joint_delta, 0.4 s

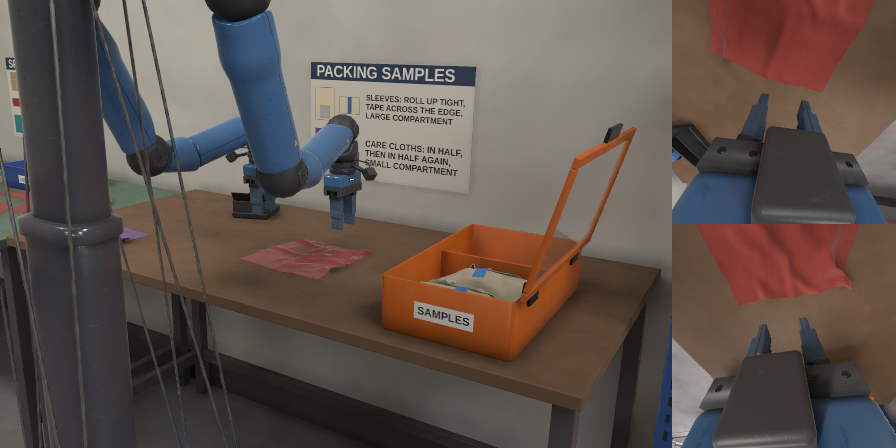R joints -11 18 86 -1 -103 -78, 542 -127 124, 3 -1 -100, 100 -1 3, 43. L joints -11 18 87 0 -102 -79, 545 124 123, 5 0 -100, -100 0 -5, 43. Torso joints 792. Base. Camera -800 -984 560, 81 53 -27, 55 -84 0

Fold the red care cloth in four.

R478543336502614524500 L489549329503610496500 B500500500
